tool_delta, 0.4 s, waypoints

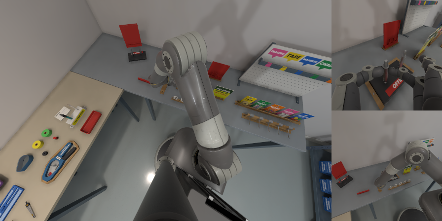R 162 697 538, 80 45 40, 44 1 -90, 8, tips 0 -19 158, 30 95 176, 0 12 160, -30 108 170. Base. Camera 817, 0 93 36, 100 0 0

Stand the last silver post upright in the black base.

R498501503500496500492t500503498i500500500m500495497r500500500
